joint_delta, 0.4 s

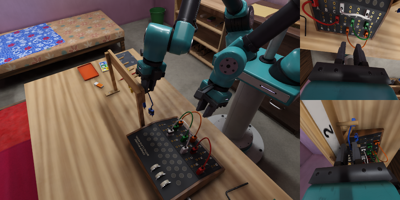R joints -18 46 86 -36 46 -42, 746 -100 228, 26 -3 -97, -96 12 -26, 15. L joints -17 36 115 -58 26 60, 642 99 189, 33 -4 -94, -12 -99 0, 24. Camera 1038 347 689, -39 -59 -71, -80 60 -5

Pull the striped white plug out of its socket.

R471425617477478560517
